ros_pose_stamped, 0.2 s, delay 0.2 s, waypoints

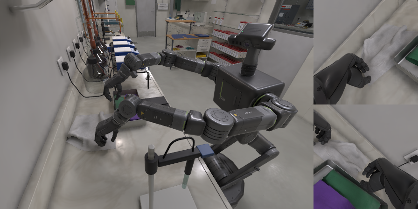R 712 -159 102, 10 1 -99, 99 11 10, 16, tips 15 32 124, 21 62 125, 4 62 125, -13 63 122, -28 64 109. L 749 70 37, 4 -1 -100, -97 22 -5, 16, tips 15 -31 124, 21 -62 125, 4 -62 125, -13 -63 122, -28 -65 109. Base. Camera 675 561 547, -23 -79 -57, -96 26 2
right_pose: {position: {x: 0.7117, y: -0.1585, z: 0.1025}, orientation: {x: 0.666, y: 0.744, z: 0.037, w: 0.034}}
right_gripper: {position: 0.0156}
right_thumb: {thumb_x: 0.0149, thumb_y: 0.0315, thumb_z: 0.1242}
right_index: {index_x: 0.0209, index_y: 0.0623, index_z: 0.1252}
right_middle: {middle_x: 0.0042, middle_y: 0.0620, middle_z: 0.1252}
right_ring: {ring_x: -0.0125, ring_y: 0.0628, ring_z: 0.1216}
right_little: {little_x: -0.0277, little_y: 0.0645, little_z: 0.1091}
left_pose: {position: {x: 0.7491, y: 0.0700, z: 0.0366}, orientation: {x: -0.624, y: 0.781, z: -0.018, w: 0.013}}
left_gripper: {position: 0.0160}
left_thumb: {thumb_x: 0.0150, thumb_y: -0.0310, thumb_z: 0.1243}
left_index: {index_x: 0.0209, index_y: -0.0619, index_z: 0.1251}
left_middle: {middle_x: 0.0040, middle_y: -0.0621, middle_z: 0.1252}
left_ring: {ring_x: -0.0128, ring_y: -0.0627, ring_z: 0.1217}
left_little: {little_x: -0.0276, little_y: -0.0646, little_z: 0.1095}
base: {forward: 0.0000, left: 0.0000, turn_left: 0.000}

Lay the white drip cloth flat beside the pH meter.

right_pose: {position: {x: 0.7112, y: -0.1607, z: 0.1021}, orientation: {x: 0.666, y: 0.744, z: 0.036, w: 0.034}}
right_gripper: {position: 0.0158}
right_thumb: {thumb_x: 0.0150, thumb_y: 0.0310, thumb_z: 0.1242}
right_middle: {middle_x: 0.0042, middle_y: 0.0621, middle_z: 0.1252}
right_ring: {ring_x: -0.0125, ring_y: 0.0629, ring_z: 0.1215}
right_little: {little_x: -0.0277, little_y: 0.0646, little_z: 0.1091}
left_pose: {position: {x: 0.7539, y: 0.0646, z: 0.0186}, orientation: {x: -0.624, y: 0.781, z: -0.020, w: 0.014}}
left_gripper: {position: 0.0159}
left_thumb: {thumb_x: 0.0151, thumb_y: -0.0309, thumb_z: 0.1243}
left_index: {index_x: 0.0209, index_y: -0.0626, index_z: 0.1251}
left_middle: {middle_x: 0.0040, middle_y: -0.0620, middle_z: 0.1252}
left_ring: {ring_x: -0.0129, ring_y: -0.0636, ring_z: 0.1217}
left_little: {little_x: -0.0275, little_y: -0.0645, little_z: 0.1095}
base: {forward: -0.0002, left: -0.0001, turn_left: 0.000}
